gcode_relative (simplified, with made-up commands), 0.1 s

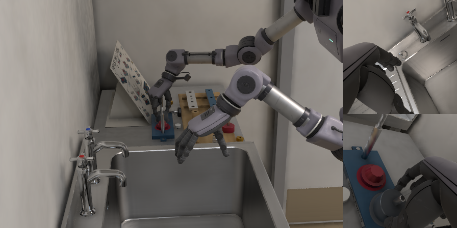R 616 -407 55, 1 1 -100, 79 61 1, 31, tips 16 14 124, 23 74 125, 5 45 63, -12 43 56, -28 40 51. L 520 425 293, 0 0 -100, -100 0 0, 96, tips 15 12 123, 26 -105 124, 5 -106 125, -16 -106 122, -40 -102 103. Base. Camera 634 1608 923, -3 -92 -40, -100 4 -3

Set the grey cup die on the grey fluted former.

T1 G91 G1 X0.0 Y0.0 Z0.0 A0.0 B0.0 C0.0 S16.4
T1 M100 (thumb) -1.0 -9.0 1.0
T1 M100 (index) 0.0 8.0 2.0
